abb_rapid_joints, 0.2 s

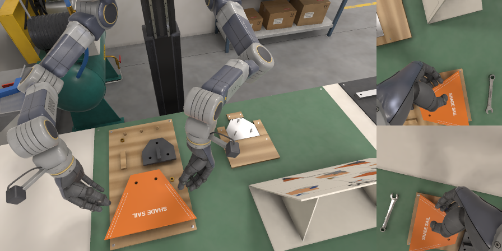R joints 39 73 -60 59 66 -92 127, 644 -266 111, 39 67 -64, -20 -61 -76, 32, tips 15 23 124, 21 69 125, 4 70 125, -12 70 122, -27 72 109. L joints 0 75 -58 51 57 -89 157, 645 -44 110, 39 -66 -64, 20 -62 76, 28, tips 15 -26 124, 21 -67 125, 4 -69 125, -12 -70 122, -27 -72 109. Torso joints 626. Base. Camera 909 -79 699, -61 11 -78, 22 98 -3
T_ROB_R: MoveAbsJ [38.6,73.5,-59.9,58.9,66.4,-92.5,127.0], vmax, fine, tool0;
T_ROB_R: g_MoveTo 31.6;
T_ROB_R: Set_thumb [15.3,23.2,124.2];
T_ROB_R: Set_index [20.9,69.2,125.5];
T_ROB_R: Set_middle [4.1,70.4,125.3];
T_ROB_R: Set_ring [-12.4,69.8,121.7];
T_ROB_R: Set_little [-27.3,72.4,109.1];
T_ROB_L: MoveAbsJ [-0.1,75.3,-58.4,50.5,57.1,-88.8,157.0], vmax, fine, tool0;
T_ROB_L: g_MoveTo 27.8;
T_ROB_L: Set_thumb [15.4,-25.7,123.6];
T_ROB_L: Set_index [20.9,-67.5,124.7];
T_ROB_L: Set_middle [4.1,-69.4,124.7];
T_ROB_L: Set_ring [-12.4,-70.0,121.7];
T_ROB_L: Set_little [-27.3,-72.4,109.1];
Set_torso [625.9];
Set_base [0.0,0.0,0.0];

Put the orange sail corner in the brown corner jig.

T_ROB_R: MoveAbsJ [38.4,72.6,-60.2,58.4,65.8,-91.6,126.8], vmax, fine, tool0;
T_ROB_R: g_MoveTo 15.0;
T_ROB_R: Set_thumb [15.3,28.2,123.2];
T_ROB_R: Set_index [21.0,66.2,124.5];
T_ROB_R: Set_middle [4.1,68.4,124.3];
T_ROB_R: Set_ring [-12.5,69.7,121.8];
T_ROB_R: Set_little [-27.3,72.2,109.1];
T_ROB_L: MoveAbsJ [-0.6,74.6,-58.5,49.8,56.5,-87.8,156.8], vmax, fine, tool0;
T_ROB_L: g_MoveTo 20.8;
T_ROB_L: Set_thumb [15.4,-33.7,122.6];
T_ROB_L: Set_index [20.9,-63.5,124.7];
T_ROB_L: Set_middle [4.1,-66.4,124.7];
T_ROB_L: Set_ring [-12.5,-69.9,121.7];
T_ROB_L: Set_little [-27.2,-72.2,109.0];
